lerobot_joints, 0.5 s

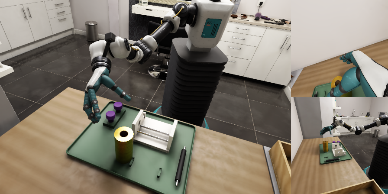R joints 53 41 70 55 -56 48, 703 -489 209, 59 63 -50, 74 -68 1, 96, tips 15 -12 123, 21 105 124, 4 106 125, -13 107 122, -28 104 102. Torso joints 240. Base. Camera 1081 -430 538, -79 7 -61, 3 100 7
{"j1.pos": 53.2, "j2.pos": 40.9, "j3.pos": 69.6, "j4.pos": 55.2, "j5.pos": -56.3, "j6.pos": 47.8, "grip.pos": 100, "thumb_x.pos": 15.0, "thumb_y.pos": -11.9, "thumb_z.pos": 123.1, "index_x.pos": 21.1, "index_y.pos": 105.5, "index_z.pos": 124.3, "middle_x.pos": 4.0, "middle_y.pos": 106.2, "middle_z.pos": 125.3, "ring_x.pos": -12.5, "ring_y.pos": 106.5, "ring_z.pos": 121.6, "little_x.pos": -28.1, "little_y.pos": 104.3, "little_z.pos": 102.3, "t1.pos": 240.5, "forward.pos": 0.0, "left.pos": 0.0, "turn_left.pos": 0.0}

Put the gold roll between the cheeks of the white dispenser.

{"j1.pos": 49.4, "j2.pos": 37.6, "j3.pos": 61.9, "j4.pos": 59.6, "j5.pos": -47.9, "j6.pos": 38.7, "grip.pos": 77, "thumb_x.pos": 15.2, "thumb_y.pos": 2.6, "thumb_z.pos": 124.9, "index_x.pos": 21.0, "index_y.pos": 92.3, "index_z.pos": 125.6, "middle_x.pos": 4.0, "middle_y.pos": 93.9, "middle_z.pos": 125.3, "ring_x.pos": -12.5, "ring_y.pos": 94.2, "ring_z.pos": 121.7, "little_x.pos": -27.2, "little_y.pos": 95.3, "little_z.pos": 107.5, "t1.pos": 240.5, "forward.pos": -0.1, "left.pos": 0.0, "turn_left.pos": 0.0}
